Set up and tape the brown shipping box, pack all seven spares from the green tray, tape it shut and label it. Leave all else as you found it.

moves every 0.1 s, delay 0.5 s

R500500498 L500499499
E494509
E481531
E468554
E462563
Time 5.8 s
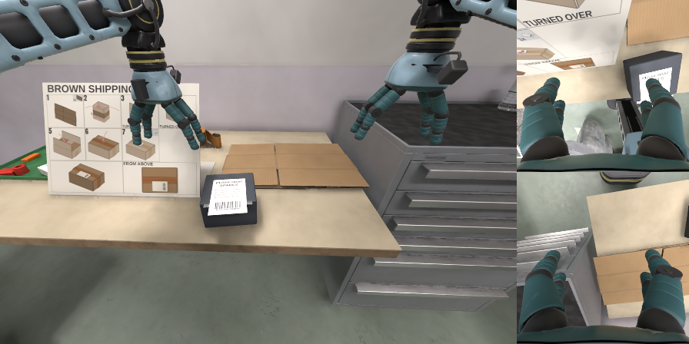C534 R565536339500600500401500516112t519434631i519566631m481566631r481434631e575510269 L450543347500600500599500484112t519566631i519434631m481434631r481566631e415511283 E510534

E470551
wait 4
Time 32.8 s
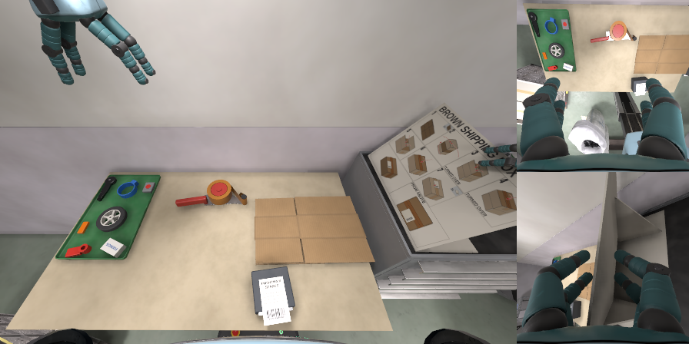C550 R655594341446552566575565510032t519476631i519523631m481525630r481476631e620558264 L430537340500600500600500501112t519566631i519434631m481434631r481566631e406505271 E500550

R524457487500500474500
R521454485500500472500
R498455486501500479500
R470459487501501488500
R445470487
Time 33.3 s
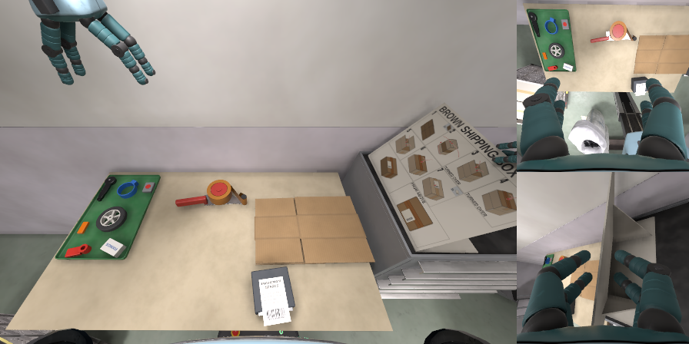C550 R660587339452558565582556511032t519476631i519524631m481524630r481476631e620555266 L430537340500600500600500501112t519566631i519434631m481434631r481566631e406505270 E500550

R429482485
R420493484e498510447 Le501500500
R417498484e496510455
R433500486
R459500491
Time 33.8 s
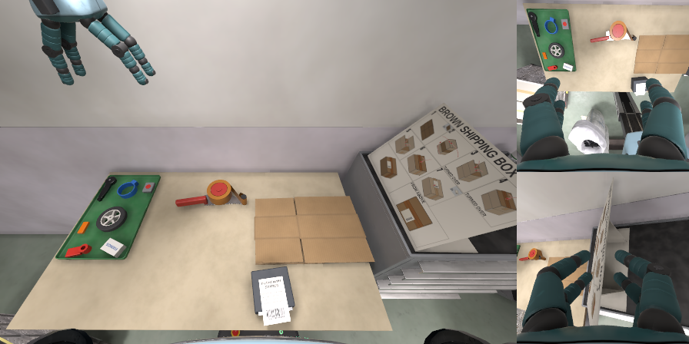C550 R661570334472570565595528510032t519476631i519524631m481524630r481476631e626549246 L430537340500600500600500501112t519566631i519434631m481434631r481566631e406505271 E500550

hold
hold
hold
R499500499
hold
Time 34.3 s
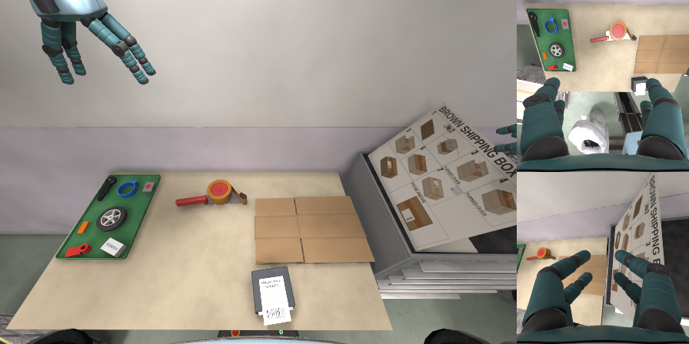C549 R631566328474570566596527510032t519476631i519524631m481524630r481476631e626553223 L430537340500600500600500501112t519566631i519434631m481434631r481566631e407505271 E500550

hold
R497499499
R497499499
R497499499
hold
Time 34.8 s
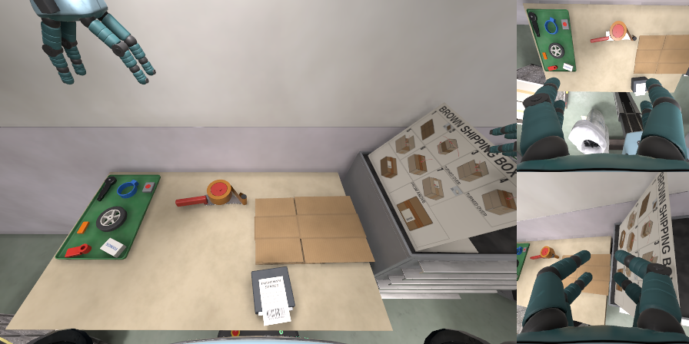C550 R629567328472570566595529511032t519476631i519524631m481524630r481476631e625553221 L430537340500600500600500501112t519566631i519434631m481434631r481566631e406505271 E500550

hold
hold
R496499500500500502500
R490501504499500506500
R479505509497501513500
R467509516495502521500
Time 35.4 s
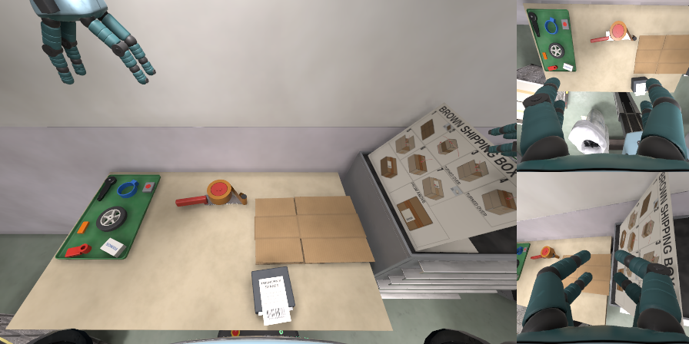C550 R628567328472570566595529511032t519476631i519524631m481524630r481476631e626553221 L430537340500600500600500501112t519566631i519434631m481434631r481566631e406505271 E500550

R455512521492504529500
R445516525488506538500e503495522
R436520528483510547500e503494526 Le500498501
R431525530475515556500
R427533533465522564500
R428543535454530569500
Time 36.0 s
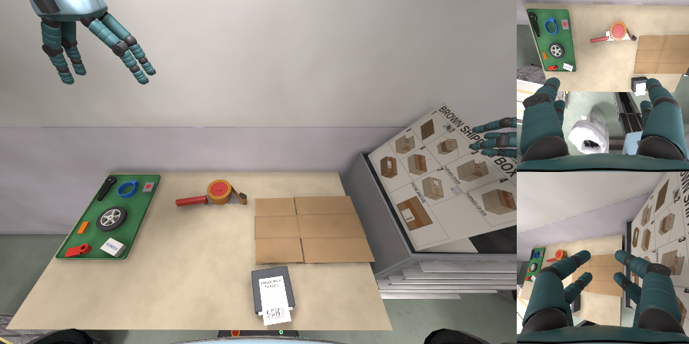C549 R621569332461567563589545508032t519476631i519524631m481524630r481476631e626553224 L430537340500600500600500501112t519566631i519434631m481434631r481566631e406505271 E500550

R432554534446537567500
R438563528441541562500
R443569518439543556500
R447573506438544551500
R451578494438546548500
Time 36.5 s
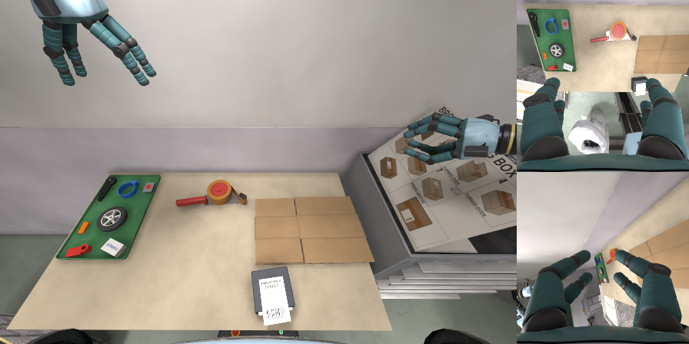C550 R592579345429544556530590468032t519476631i519524631m481524630r481476631e627552236 L430537340500600500600500501112t519566631i519434631m481434631r481566631e406505271 E500550

R455581482438548545500
R460583469440550542500e491518523
R465582457443552538500e490519522
R471576446447553532500e490516521
R478568438452553526500e489514521
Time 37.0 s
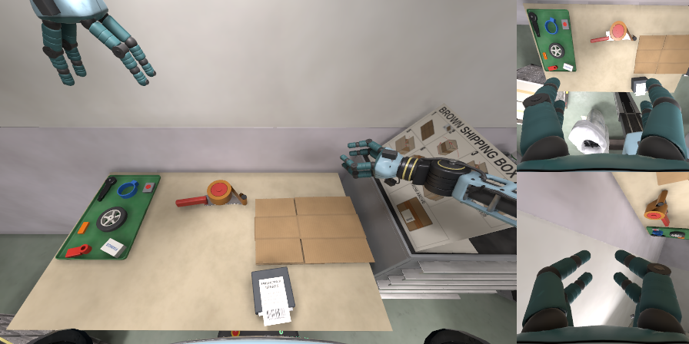C550 R566607355434535566435516426032t519476631i519524631m481524630r481476631e625557250 L430537340500600500600500501112t519566631i519434631m481434631r481566631e406505270 E500550

R485560433457551520500e489513519
R491551431463549515500e489512518
R495541432469546510500e489512516
R499532436474542506500e490511514
R502524443479536503500e491509512
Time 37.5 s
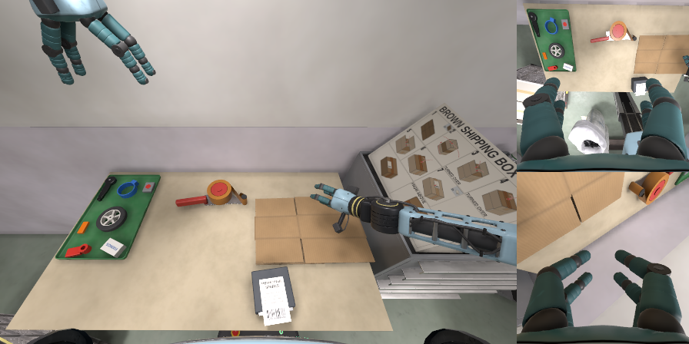C550 R552642340458562566424436512032t519476631i519524631m481524630r481476631e622564259 L430537340500600500600500501112t519566631i519434631m481434631r481566631e406505270 E500550

R504517451484530501500e492508510
R505511460488524499500e494506508
R504507470492517499500e495505506
R503504481495511499500e497503504
hold
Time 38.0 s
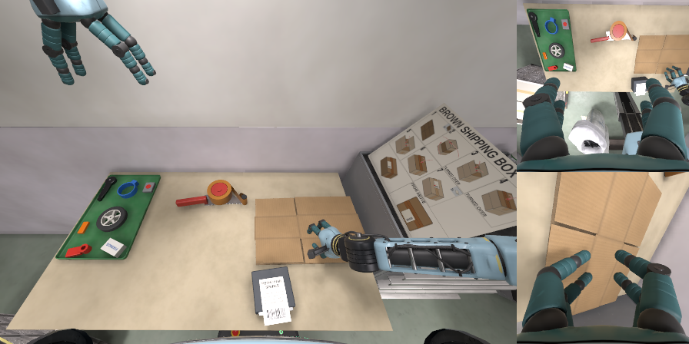C550 R550662311485586549471449581032t519476631i519524631m481524630r481476631e618570266 L430537340500600500600500501112t519566631i519434631m481434631r481566631e407505271 E500550

hold
hold
hold
R500499499
R500501499 L502503497500499500500t500494500i500506500m500506500r500494500
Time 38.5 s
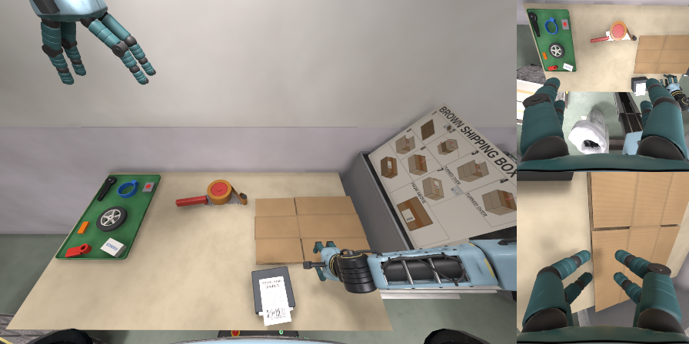C550 R552666297498592538497462592032t519476631i519524631m481524630r481476631e615572268 L430537340500600500600500501112t519566631i519434631m481434631r481566631e407505271 E500550

R501509499 L513523493500492500500t500488500i500512500m500512500r500488500e490507501
R501517499 L525545489500484500500t500488500i500512500m500512500r500488500e484513502
R501516499 L535562486500479500500t500489500i500511500m500511500r500489500e482519505
L538568485500477500500t500489500i500511500m500511500r500489500e487519508
L539569484500476499500t500493500i500507500m500507500r500493500e491520512
R501500499 L540569483500475499500t500492501i500513501m500513501r500487501e497517514
